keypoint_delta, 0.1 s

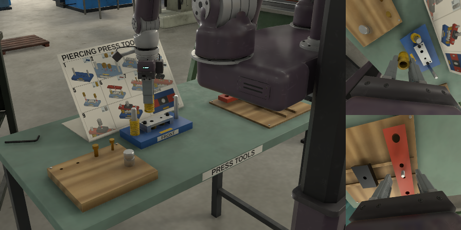R 269 552 1502, 0 100 0, -62 0 78, 64. L -81 452 1117, -1 100 -1, 3 1 100, 31. Base. Camera 594, -1 42 91, 100 2 0

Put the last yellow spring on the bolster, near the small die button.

L524495547502501490502501511 B500500500
